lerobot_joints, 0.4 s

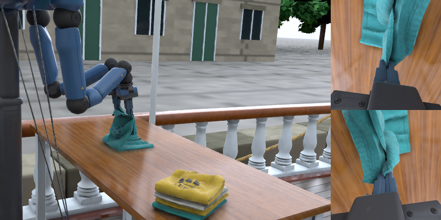R joints -21 4 119 -4 -113 -70, 443 -91 196, 18 0 -98, 98 -1 18, 4. L joints -26 6 116 -4 -113 -67, 445 55 195, 17 -1 -98, -98 1 -17, 4. Torso joints 771. Base. Camera -477 -1854 612, 53 83 -20, 85 -53 6
{"right_j1.pos": -21.1, "right_j2.pos": 3.6, "right_j3.pos": 119.2, "right_j4.pos": -4.0, "right_j5.pos": -113.2, "right_j6.pos": -70.0, "right_grip.pos": 4, "left_j1.pos": -26.0, "left_j2.pos": 6.0, "left_j3.pos": 115.9, "left_j4.pos": -4.4, "left_j5.pos": -112.8, "left_j6.pos": -66.7, "left_grip.pos": 5, "t1.pos": 770.9, "forward.pos": 0.0, "left.pos": 0.0, "turn_left.pos": 0.0}

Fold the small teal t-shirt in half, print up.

{"right_j1.pos": -21.1, "right_j2.pos": 3.9, "right_j3.pos": 119.6, "right_j4.pos": -4.0, "right_j5.pos": -113.9, "right_j6.pos": -70.0, "right_grip.pos": 1, "left_j1.pos": -26.0, "left_j2.pos": 6.3, "left_j3.pos": 116.2, "left_j4.pos": -4.5, "left_j5.pos": -113.3, "left_j6.pos": -66.7, "left_grip.pos": 2, "t1.pos": 743.9, "forward.pos": 0.0, "left.pos": 0.0, "turn_left.pos": 0.0}
